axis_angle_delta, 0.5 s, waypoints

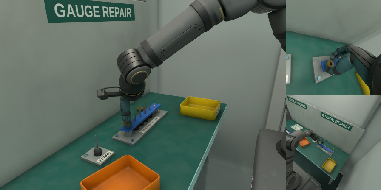R 527 107 858, 0 1 -100, 65 -76 -1, 30, tips 12 18 104, 20 61 105, 5 60 105. Base. Camera 199 552 1142, 49 -80 -35, -86 -51 -3

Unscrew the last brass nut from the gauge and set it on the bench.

position: -0.1 0.1 -0.2; rotation: -0.01 0.01 -1.00 61.1; gripper: 2.9; thumb: 0.0 0.0 0.0; index: 0.1 0.0 0.1; middle: 0.0 0.0 0.0
base: 0.0 0.0 0.0
